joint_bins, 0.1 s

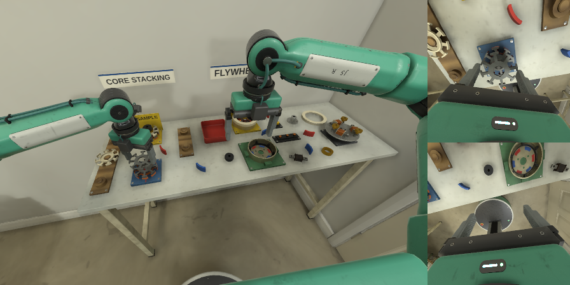R joints 106 43 -86 117 -73 97 -104, 476 -158 1014, 0 0 -100, 0 -100 0, 110. L joints 90 45 -88 111 90 -92 47, 541 189 886, 0 1 -100, -32 -95 0, 83. Torso joints 524. Base. Camera 137 -11 1319, 72 -10 -69, -13 -99 0

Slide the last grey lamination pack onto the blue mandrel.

128 128 128 128 128 128 128 255 127 128 128 129 126 129 129 178 128 128 128 128
